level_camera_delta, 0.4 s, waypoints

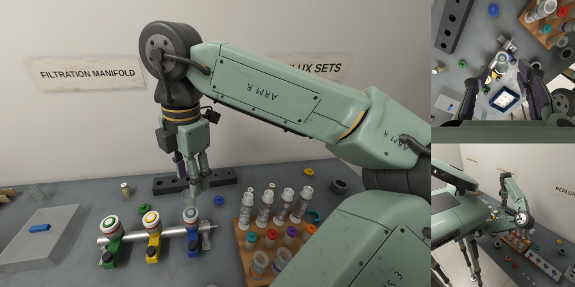R -56 267 261, 0 100 0, 71 0 -71, 53. Base. Camera 1354, 0 55 83, 100 0 0

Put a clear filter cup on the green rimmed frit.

R500500500 B491521500
